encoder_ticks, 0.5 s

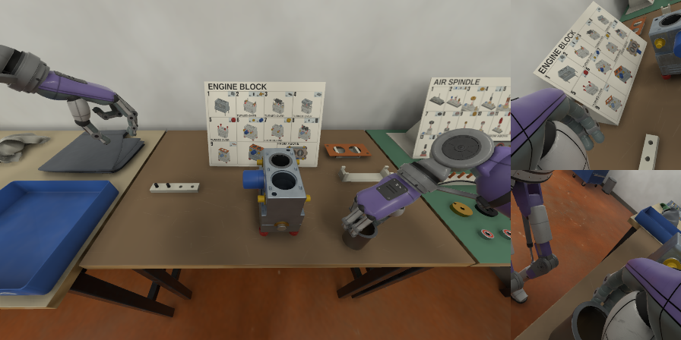R joints 78 76 -54 112 115 -78 -76, 376 -258 882, 0 0 -100, -25 97 0, 47, tips 16 16 124, 24 78 125, 6 77 125, -10 40 60. L joints 101 69 -47 94 98 -81 -21, 526 323 1042, -1 0 -100, -71 70 0, 38, tips 15 -20 124, 24 -73 125, 6 -73 125, -10 -40 66. Torso joints 383. Base. Head 0 45. Camera 183 0 1265, 71 0 -71, 0 -100 0
2933,2907,1428,3320,3353,1162,1185,47,16,16,124,24,78,125,6,77,125,-10,40,60,3193,2829,1508,3116,3164,1130,1809,38,15,-20,124,24,-73,125,6,-73,125,-10,-40,66,383,0,0,2048,2048,2560

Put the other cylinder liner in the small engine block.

2951,2910,1443,3328,3367,1141,1205,32,17,44,118,22,63,123,6,60,120,-10,41,57,3193,2829,1508,3116,3164,1130,1809,38,15,-21,124,24,-73,125,6,-73,125,-10,-40,67,383,0,0,2048,2048,2558
